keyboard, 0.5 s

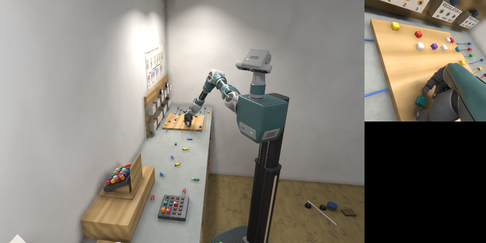R 46 828 1910, 1 100 0, -54 1 84, 16, tips 15 25 124, 15 69 126, 6 43 74, -10 40 66, -21 39 59. Base. Camera 866, 0 39 92, 100 0 0

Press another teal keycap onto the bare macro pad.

> f2 x7 thumb 0 4 0 index -1 -7 0
